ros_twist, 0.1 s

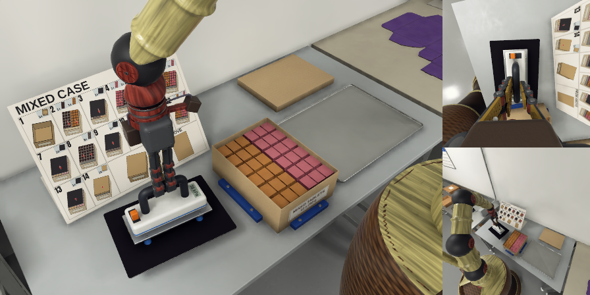R 486 330 189, -1 0 -100, 99 -14 -1, 17. Base. Camera -6 545 778, 58 -43 -69, -60 -80 -1

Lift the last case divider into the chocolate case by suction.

twist: {linear: {x: -0.069, y: -0.126, z: 0.139}, angular: {x: 0.00, y: -0.02, z: -1.01}}
gripper: {position: 0.009}
cmd_vel: {linear: {x: 0.000, y: 0.000}, angular: {z: 0.00}}
